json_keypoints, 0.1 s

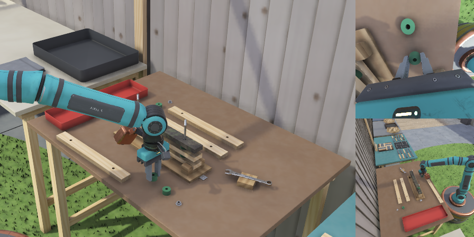R 487 -472 38, 0 0 -100, -98 22 0, 29. Camera -587 -1222 1052, 73 45 -51, 54 -84 3
{"arm": {"points": [486.9, -471.8, 158.4, 510.4, -477.6, 38.3, 462.7, -466.8, 38.4]}}

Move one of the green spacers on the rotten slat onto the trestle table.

{"arm": {"points": [484.9, -471.6, 143.8, 504.5, -476.5, 23.8, 465.0, -467.6, 23.8]}}
